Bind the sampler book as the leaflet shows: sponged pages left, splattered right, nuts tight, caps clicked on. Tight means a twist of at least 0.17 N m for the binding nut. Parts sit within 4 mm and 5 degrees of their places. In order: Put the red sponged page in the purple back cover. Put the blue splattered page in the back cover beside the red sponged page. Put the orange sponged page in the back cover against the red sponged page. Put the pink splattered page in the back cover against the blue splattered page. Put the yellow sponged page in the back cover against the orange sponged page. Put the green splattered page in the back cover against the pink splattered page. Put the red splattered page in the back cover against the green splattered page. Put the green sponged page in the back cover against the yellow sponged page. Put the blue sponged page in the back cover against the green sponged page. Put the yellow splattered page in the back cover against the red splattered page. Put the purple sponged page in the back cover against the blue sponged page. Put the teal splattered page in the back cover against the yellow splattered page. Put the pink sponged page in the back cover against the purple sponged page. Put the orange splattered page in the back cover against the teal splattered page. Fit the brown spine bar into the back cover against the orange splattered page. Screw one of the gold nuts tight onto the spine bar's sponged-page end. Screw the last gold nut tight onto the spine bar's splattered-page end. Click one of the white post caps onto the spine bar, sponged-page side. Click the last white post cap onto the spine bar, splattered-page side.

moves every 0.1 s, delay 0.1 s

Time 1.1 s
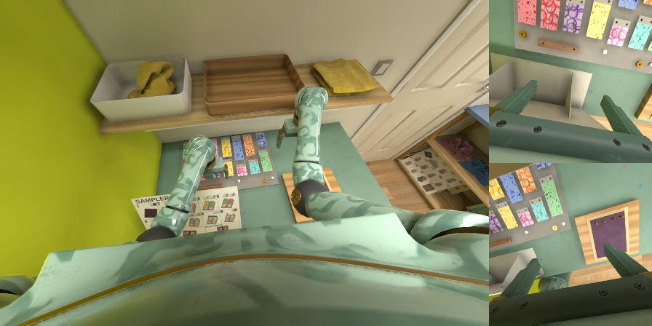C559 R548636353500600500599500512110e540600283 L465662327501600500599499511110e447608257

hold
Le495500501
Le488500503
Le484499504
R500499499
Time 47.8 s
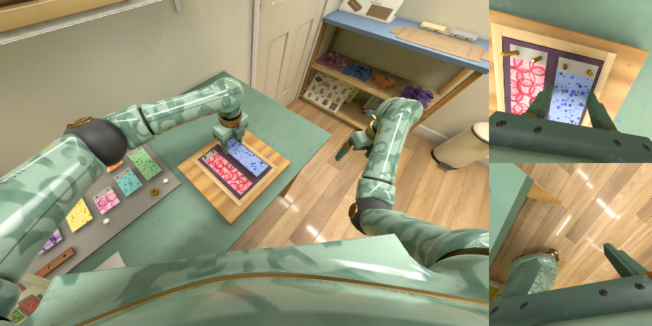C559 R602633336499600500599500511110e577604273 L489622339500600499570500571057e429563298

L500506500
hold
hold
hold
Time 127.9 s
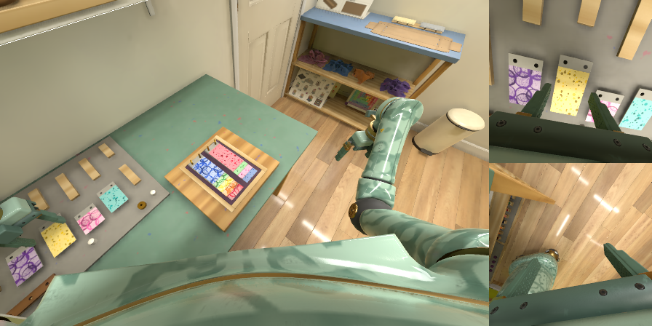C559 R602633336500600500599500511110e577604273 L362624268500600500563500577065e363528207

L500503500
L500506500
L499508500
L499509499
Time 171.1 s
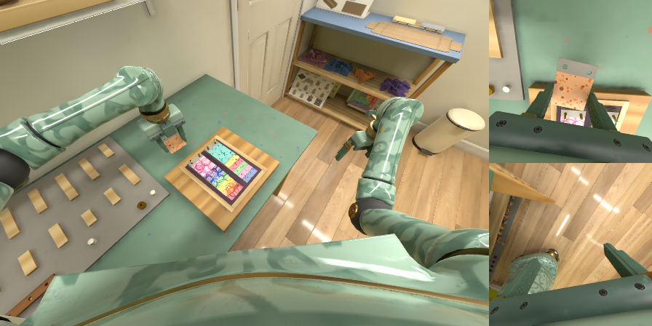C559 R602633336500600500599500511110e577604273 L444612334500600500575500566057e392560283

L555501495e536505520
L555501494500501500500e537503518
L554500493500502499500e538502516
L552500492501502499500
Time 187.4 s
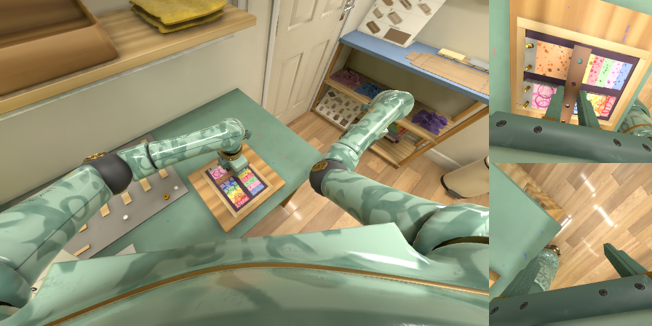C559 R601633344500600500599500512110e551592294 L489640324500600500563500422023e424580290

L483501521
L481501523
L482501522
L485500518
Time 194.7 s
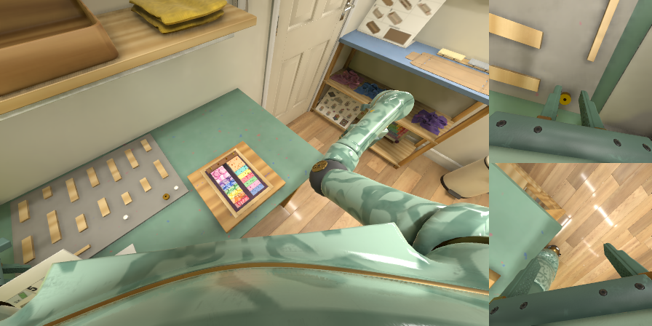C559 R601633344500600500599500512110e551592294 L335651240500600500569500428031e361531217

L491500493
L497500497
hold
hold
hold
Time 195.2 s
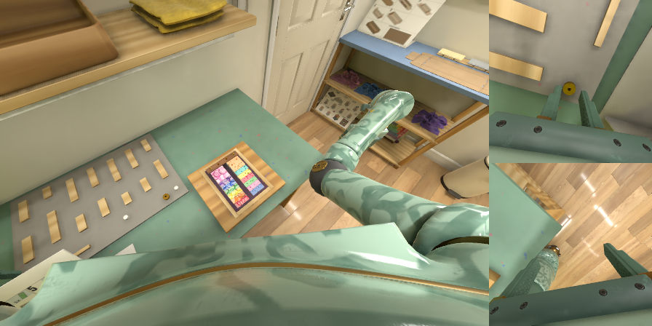C559 R601633344500600500599500512110e551592294 L331651238500600500569500428031e361533217

hold
hold
L501499501
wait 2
L500500499500498500500
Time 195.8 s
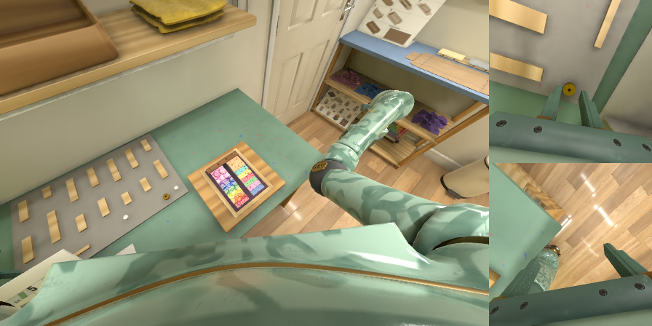C559 R601633344500600500599500512110e551592294 L331651238500600500569500428031e361533217

L500501499500497500500
L500502500500496500500
L500502500500496500500
L500501500500496500500
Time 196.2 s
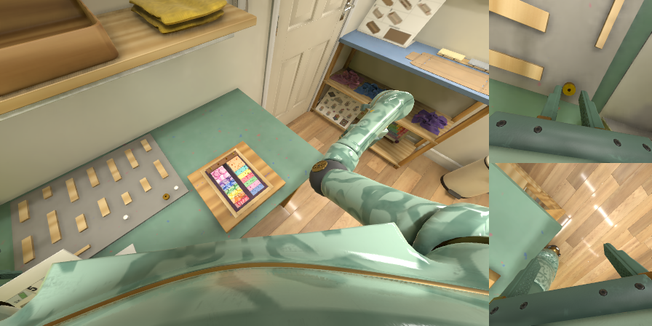C559 R601633344500600500599500512110e551592294 L331651238500600500572500431031e361533217

L500501499500496500500
L500502499500496500500
L499502500500495500500
L499502500500495500500
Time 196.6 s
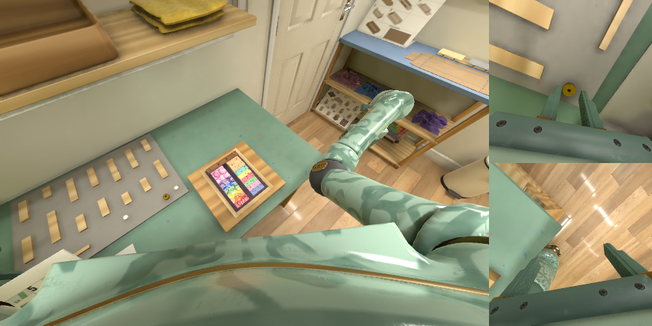C559 R601633344500600500599500512110e551592294 L331652238500600500576500435031e361534217

L500502500500496500500
L500501500500496500500
L500501500500496501500
L500502499500496501500
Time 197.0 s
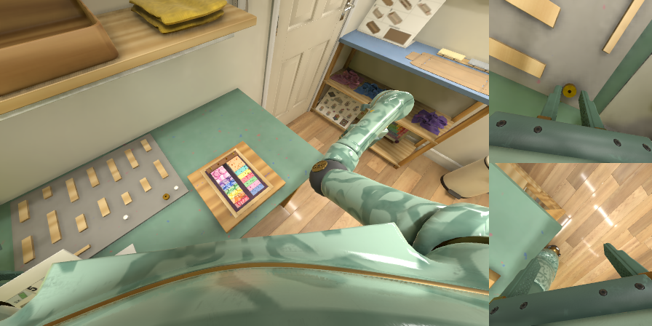C559 R601633344500600500599500512110e551592294 L331653238500600500581500441031e361535218

L500503499500496500500
L500505500
L500507500
L500507500
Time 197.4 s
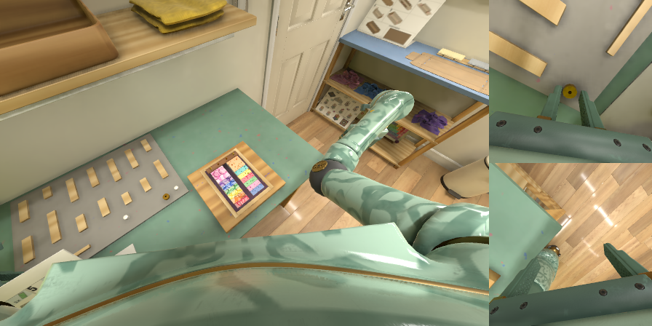C559 R601633344500600500599500512110e551592294 L331655238500600500584500445031e361536218

L500506500
L500504499
hold
hold
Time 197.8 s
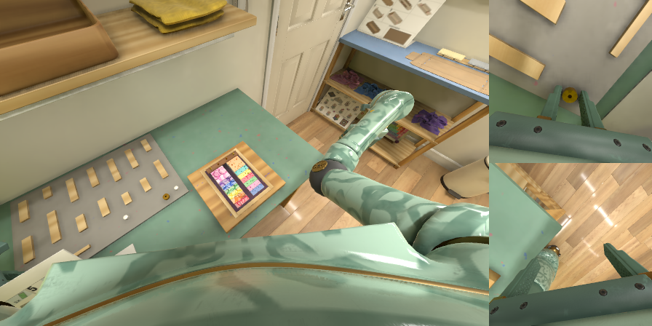C559 R601633344500600500599500512110e551592294 L331657238500600500584500445031e361539219

hold
L500499500500500500469
hold
hold
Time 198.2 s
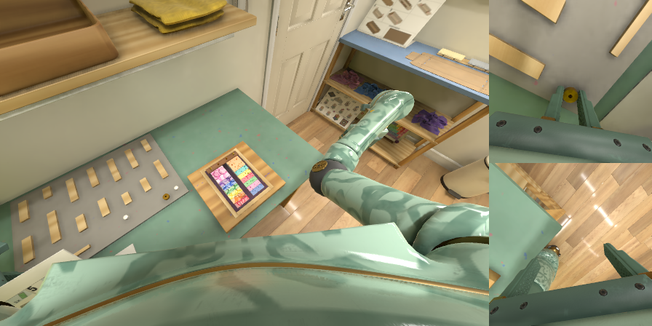C559 R601633344500600500599500512110e551592294 L331657238500600500584500445024e361538219

hold
L500496500
L500490500
L502483504500499500500
L506477511500497500500
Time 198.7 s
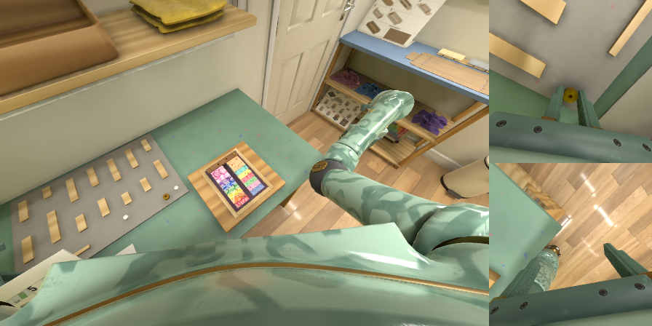C559 R601633344500600500599500512110e551592294 L331655238500600500584500445024e361537219

L512478521500495500500
L518486534500492499500
L522491543500490499500
L524493547500488500500
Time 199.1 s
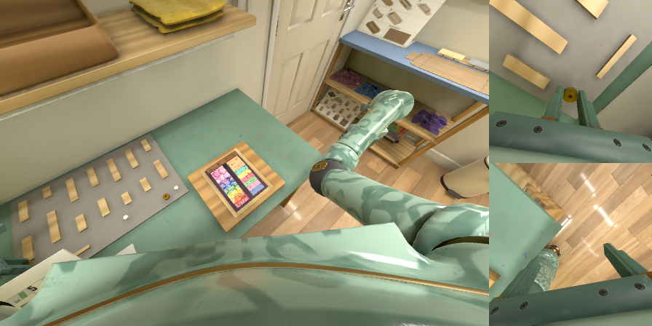C559 R601633344500600500599500512110e551592294 L337647250500600500589500454024e361531218

L527493548500487500500
L529492547501488500500
L529492545501489500500
L531492544500489500500
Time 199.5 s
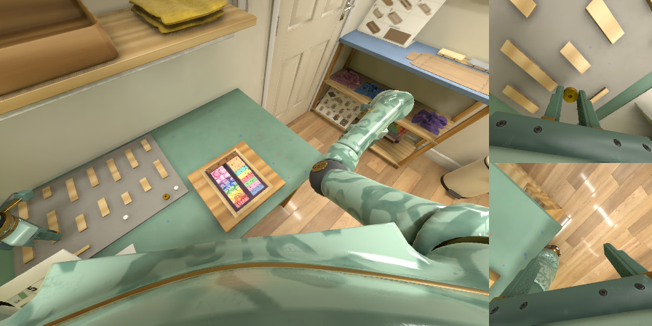C559 R601633344500600500599500512110e551592294 L349643270500600500595500470024e360535221

L533493543500489500500
L535493542501488500500
L536494540501488500500
L538495538500488500500e504522525
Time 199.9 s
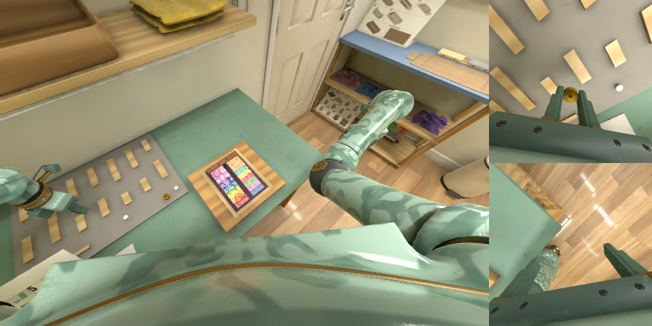C559 R601633344500600500599500512110e551592294 L363640289500600500599500487024e361544227

L540496536500488500500e506522528
L543497536500489500500
L544499532500489499500
L545499530501489500500
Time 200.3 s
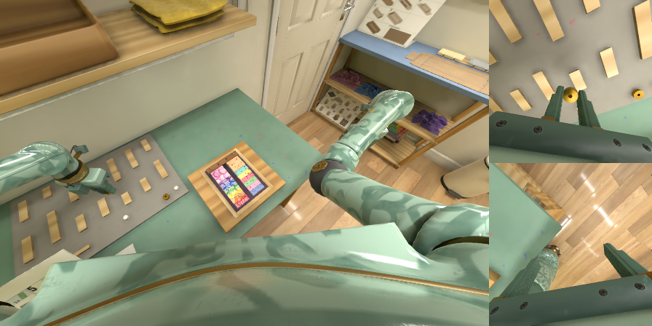C559 R601633344500600500599500512110e551593294 L381639305500600500600500504024e363555238

L547500528501489500500
L548501526500488500500
L549500524500488500500
L550499522501489500500
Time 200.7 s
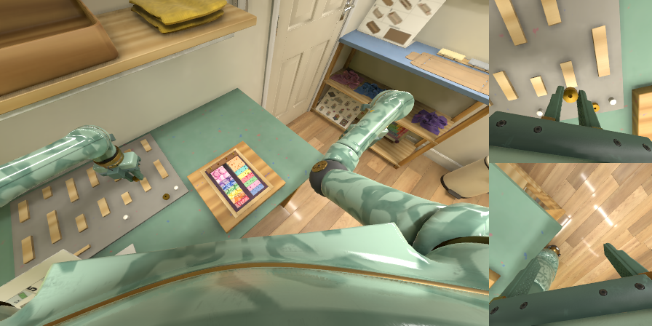C559 R601633344500600500599500512110e551593294 L402639317500600500598500522024e370564252

L551500518501489499500
L552500516500489499500
L552500515500489500500
L553501513501490500500
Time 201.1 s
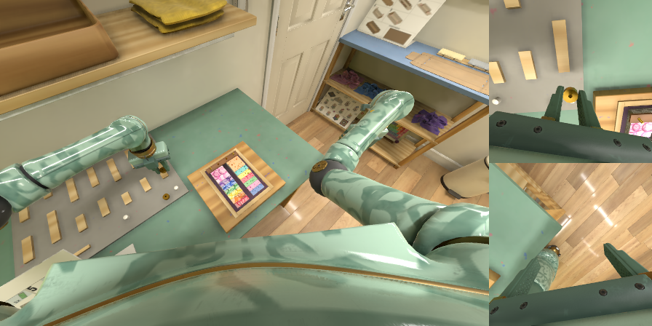C559 R601633344500600500599500512110e551593294 L422639325500600500593500536024e380571266

L554501511501489500500
L554500509500488500500
L552501508500488499500
L548501507501489499500
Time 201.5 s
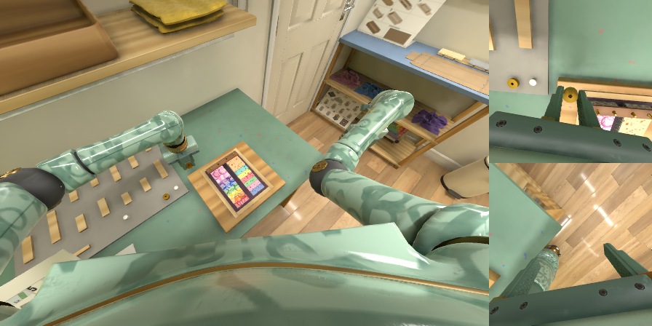C559 R601633344500600500599500512110e551592294 L448639330500600500585501553024e395575279

L539501505501492500500
L526501502500495500500
L514500501500497499500
hold
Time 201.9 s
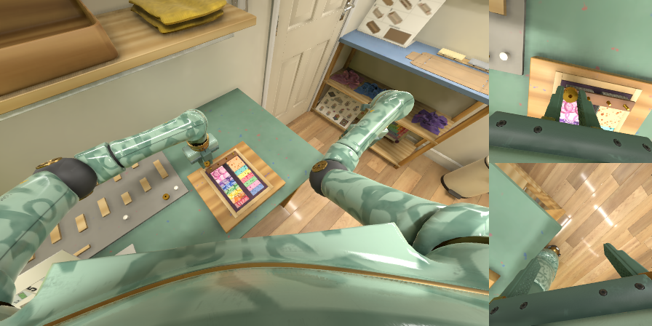C559 R601633344500600500599500512110e551593294 L463640332500600500578500562024e407577286

hold
hold
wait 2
L501499499
L502500497
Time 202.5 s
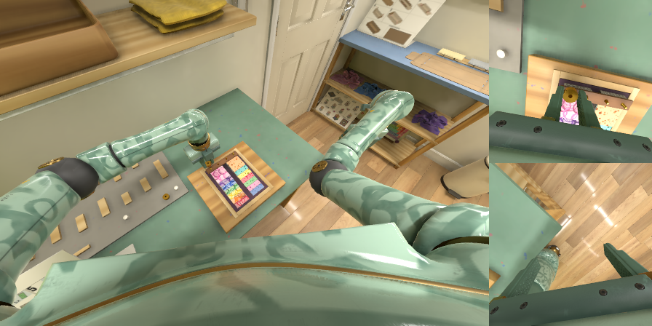C559 R601633344500600500599500512110e551592294 L464640332500600500578500563024e408577286

L503500496
L503500495
L503500496
L502500497
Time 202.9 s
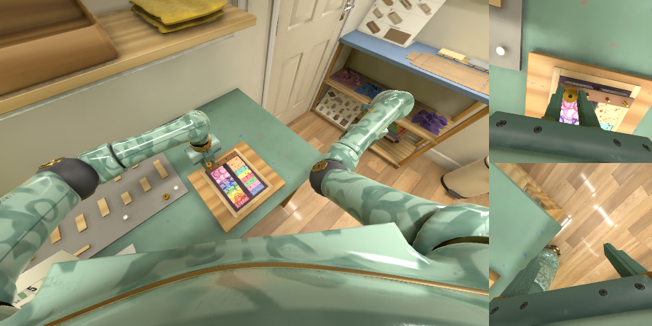C559 R601633344500600500599500512110e551592294 L465640331500600500578500563024e408578286

L502501497
L501502498
L500502499
L499503499
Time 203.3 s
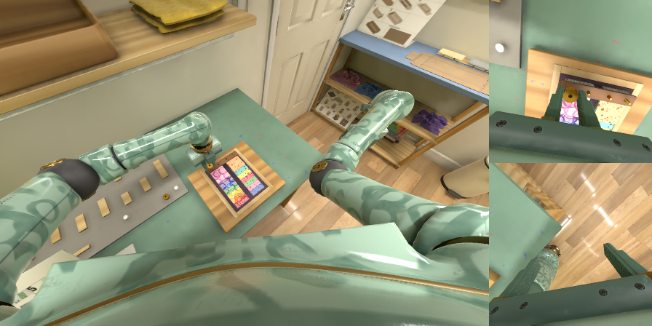C559 R601633344500600500599500512110e551592294 L466641330500600500578500563024e408578285

L500504500
L500505500
L500505500
L500504500
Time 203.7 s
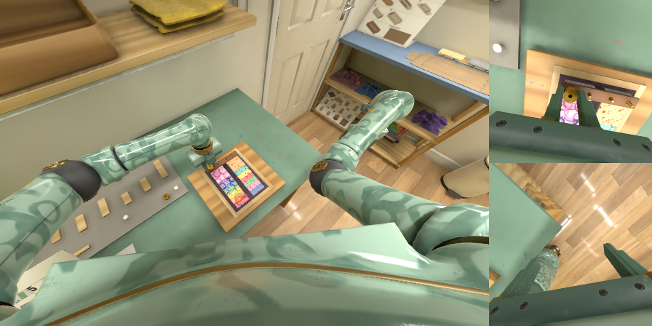C559 R601633344500600500599500512110e551592294 L466643330500600500578500563024e409579285

L500503500
hold
hold
L500502499500523501500
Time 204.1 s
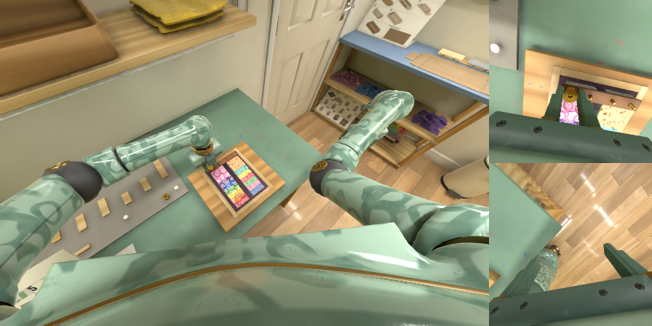C559 R601633344500600500599500512110e551593294 L465644330500600500578500563024e409580285

L500502499500546501500
L500502499500554500500
L500501499499554500500
L500501499499554501500
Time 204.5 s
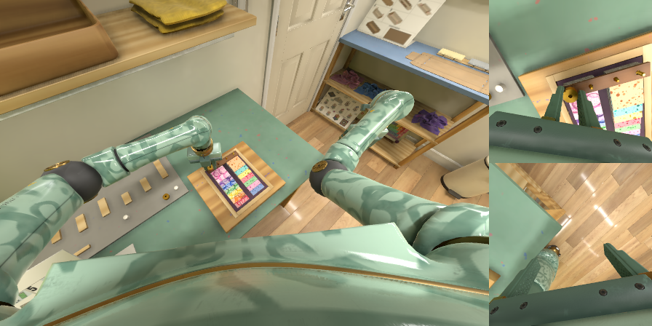C559 R601633344500600500599500512110e551593294 L466644330500600500599500513024e409579285

L500501499500555500500
L500501499500555500500
L499501499500554501500
L499501499499555501500
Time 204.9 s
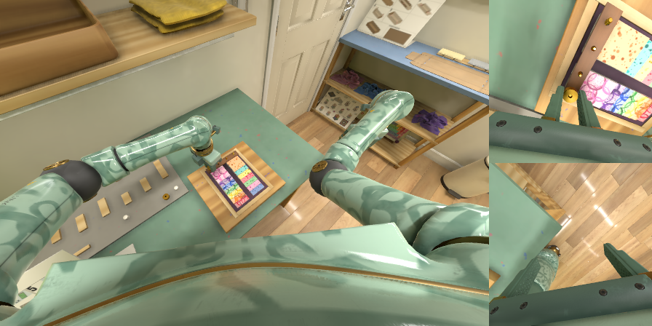C559 R601633344500600500599500512110e551593294 L466644330500600500571500429024e409579285

L499501499499555501500
L499501500500554500500
L499501500500555500500
L499501500500555501500
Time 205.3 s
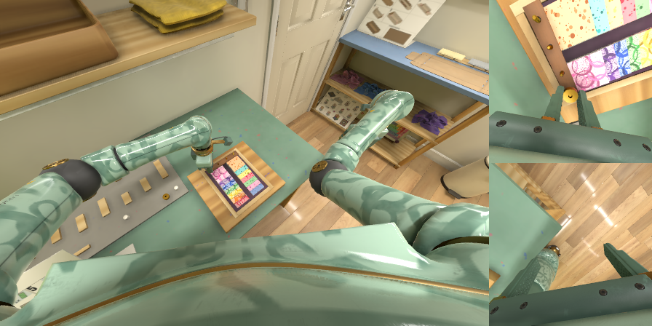C559 R601633344500600500599500512110e551592294 L466644330501600500506500400024e408578286

L499501500500555501500
L499501500500555500500
L499501500500555500500
L499501500500554501500
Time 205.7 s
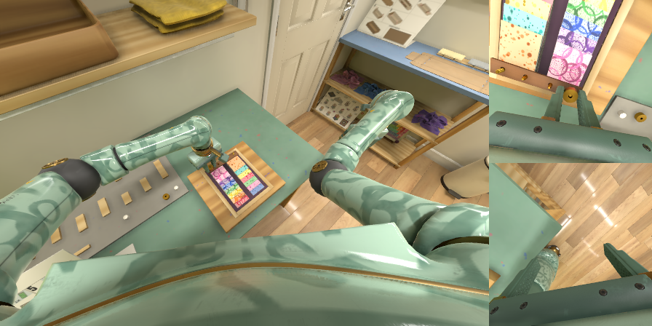C559 R601633344500600500599500512110e551593294 L466644330501600500423501436024e408578286

L499501500500554501500
L499501500500555501500
L499501500500555500500
L500501500499554500500
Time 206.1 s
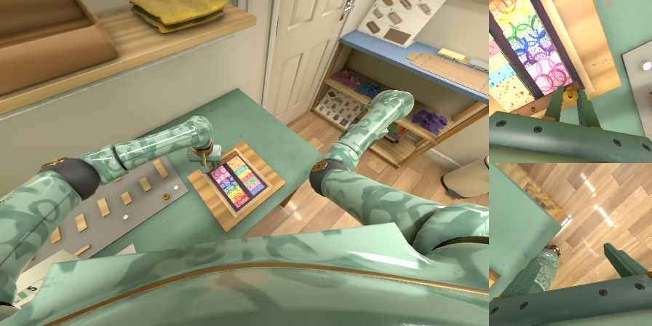C559 R601633344500600500599500512110e551592294 L466644330500600500400500503024e408578286

L500501500500554501500
L500501500500555500500
L500501500500551500500
L500501500500532500500
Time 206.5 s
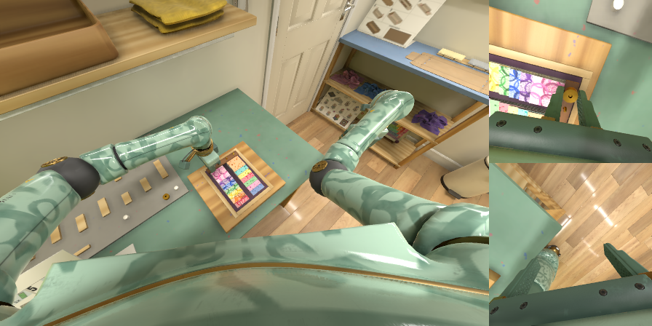C559 R601633344500600500599500512110e551592294 L466644330500600500442500581024e408577286

hold
L500501500500502500500
hold
hold
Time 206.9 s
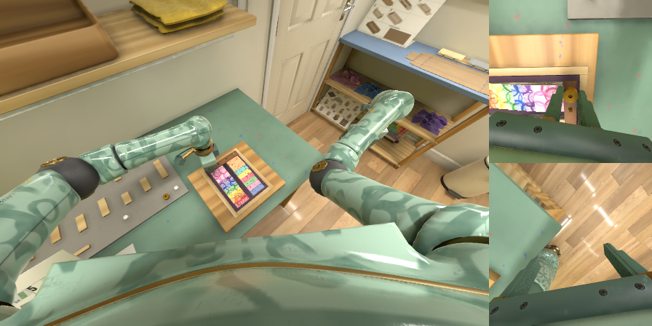C559 R601633344500600500599500512110e551592294 L465644330500600500458500591024e408577286

L500500500
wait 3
L500500500500500500510
L500500500500500500506
L500500500500498500500
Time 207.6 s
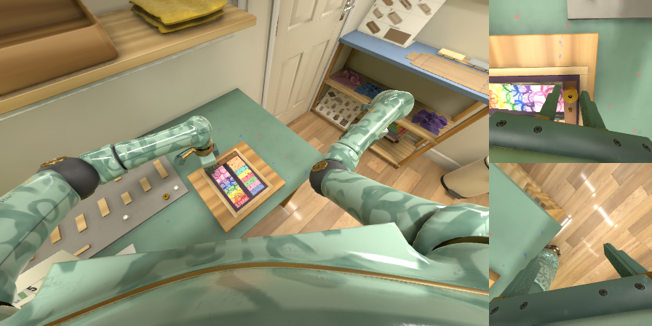C559 R601633344500600500599500512110e551592294 L465644330500600500458500591031e408577286

L500500499500482500500
L500500499500461500500
L500500500500450500500
L500500500500447500500
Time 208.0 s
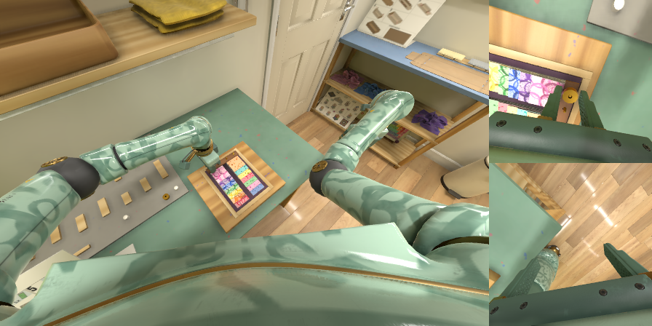C559 R601633344500600500599500512110e551592294 L465644330500600500434500575030e408577286

L501499500501448500500
L500499499501447500500
L500500499500447500500
L500500500500447500500
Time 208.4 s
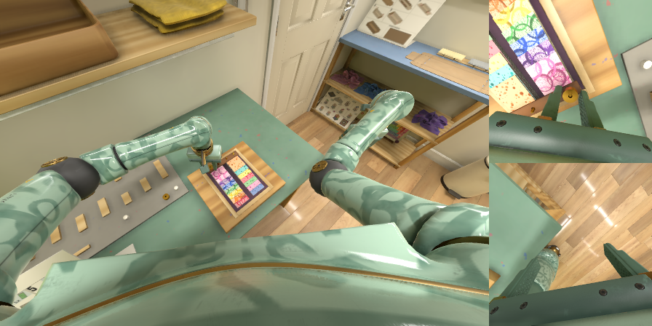C559 R601633344500600500599500512110e551592294 L465644330500600500400500494030e408578286

L500499500500447500500
L500499500500447500500
L500500500501447500500
L500500499501448500500
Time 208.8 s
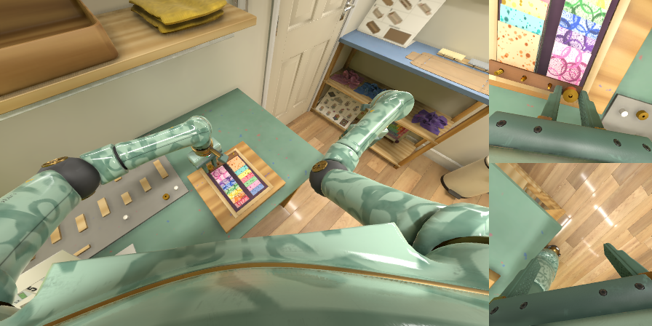C559 R601633344500600500599500512110e551592294 L466644330500600500435500424030e408578286

L500500499500447500500
L500499500500447500500
L500499500500447500500
L500499499500447500500
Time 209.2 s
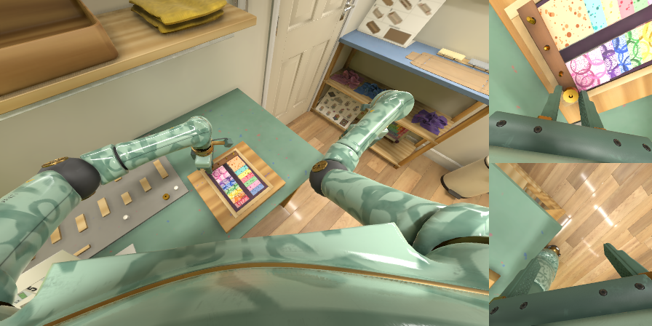C559 R601633344500600500599500512110e551592294 L466644330500600500510500400030e408578286

L500500499500447500500
L500500500501448500500
L500500500501448500500
L500499499500447500500
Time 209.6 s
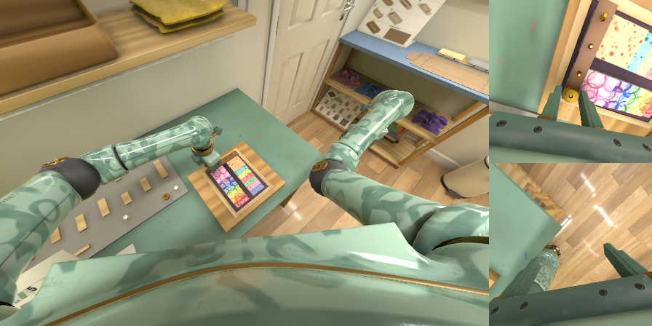C559 R601633344500600500599500512110e551592294 L466644330500600500578500438030e408578286

L500499499500447499500
L500500500501447500500
L500500500500447500500
L500499500500448500500
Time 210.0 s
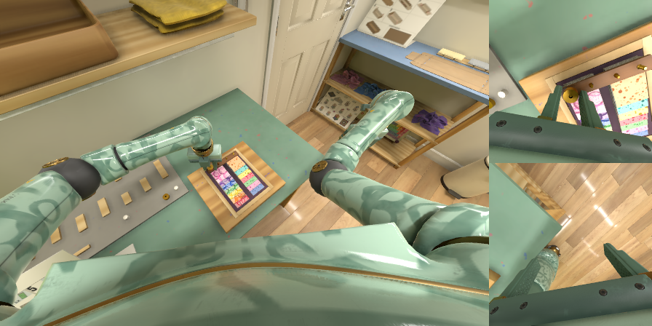C559 R601633344500600500599500512110e551592294 L466645330500600500599500514030e409578286

L500499500501448500500
L500500499501449500500
L500500499500465500500
L500499499500486500500
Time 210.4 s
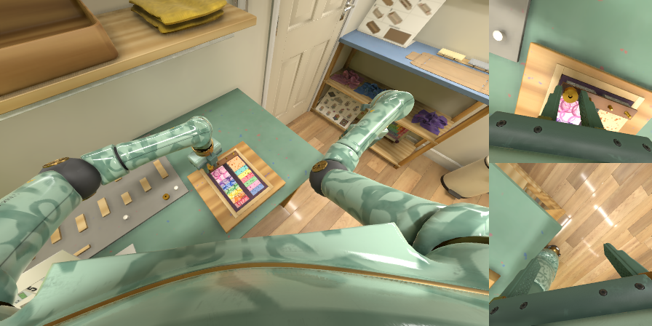C559 R601633344500600500599500512110e551592294 L466644330500600500562500578030e409578286

L500499500
hold
L500500500500501500470
hold
L500499500
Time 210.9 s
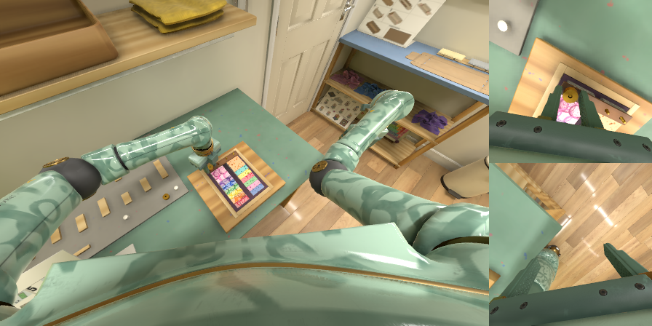C559 R601633344500600500599500512110e551592294 L466644330499600500558500582023e409578286

hold
L501499500500501499500
L501499500500518500500
L500499500500539500500
L500499500500550500500
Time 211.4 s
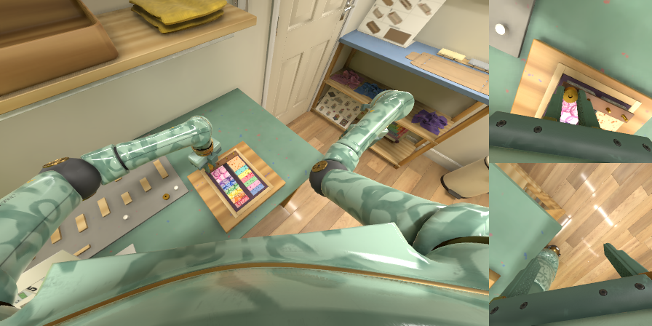C559 R601633344500600500599500512110e551592294 L466644330500600500567500575023e409578286

L500499500500553500500
L500499500500553500500
L500499500500553500500
L500499500499553500500
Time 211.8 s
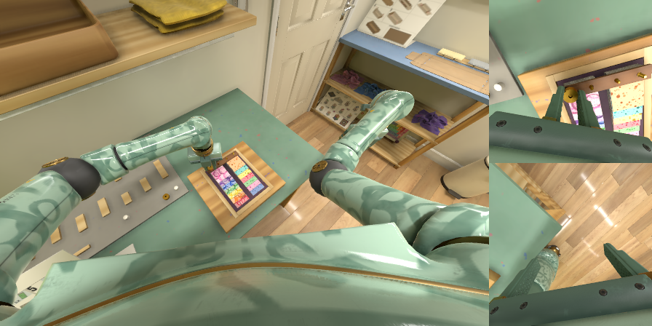C559 R601633344500600500599500512110e551592294 L466644330500600500600500506023e408578286

L500499500499553501500
L500499500500554500500
L500499499500553500500
L500499499500553500500
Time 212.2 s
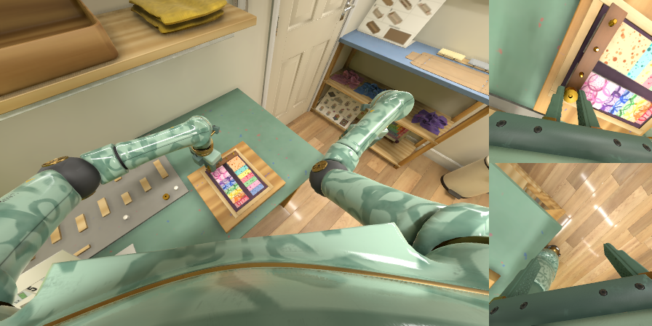C559 R601633344500600500599500512110e551592294 L466644330500600500573500432023e408577286

L500499500500553500500
L500499500500553501500
L500499500500553501500
L500499500500553500500
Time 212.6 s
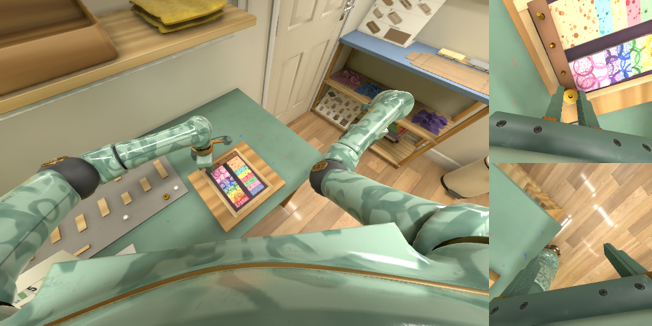C559 R601633344500600500599500512110e551592294 L466644330500600500501500400023e408577286

L500499500500553500500
L500499500500553500500
L500499500500553500500
L500499500500553500500
